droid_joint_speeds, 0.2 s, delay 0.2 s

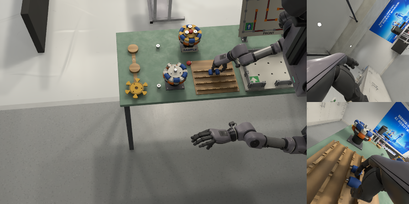R joints -38 20 101 0 -28 27, 248 -392 836, 0 0 -100, 99 -17 0, 19, tips 15 23 124, 23 70 126, 5 43 74, -11 40 66, -27 38 59. L joints -18 8 125 158 25 -167, 484 217 1096, 72 25 -65, -69 13 -71, 96, tips 15 12 123, 26 -105 124, 5 -106 125, -16 -106 122, -40 -102 103. Torso joints 632. Base. Camera 781 836 2556, -5 -51 -86, -100 8 1

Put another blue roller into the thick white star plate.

[0.00, 0.00, 0.00, 0.00, 0.00, 0.00, 0.80, 0.000, 0.000, 0.000, 0.000, -0.006, 0.000, 0.000, 0.000, 0.000, 0.000, 0.000, 0.000, 0.000, 0.000, 0.000, 0.00, 0.00, 0.00, 0.00, 0.00, 0.00, 0.00, 0.000, 0.000, 0.000, 0.000, 0.000, 0.000, 0.000, 0.000, 0.000, 0.000, 0.000, 0.000, 0.000, 0.000, 0.000, 0.000, 0.000, 0.000, 0.00]
